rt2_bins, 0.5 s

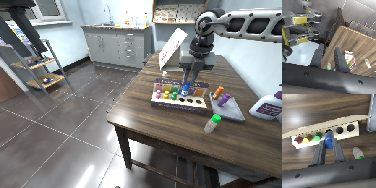R 523 -117 146, 9 -1 -100, -2 -100 1, 18. L 316 298 313, -3 -26 -97, 100 -2 -2, 26. Base. Camera 125 15 376, 77 14 -63, 18 -98 0

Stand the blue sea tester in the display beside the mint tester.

0 128 129 113 128 128 128 227 128 128 128 128 128 128 195 128 128 128
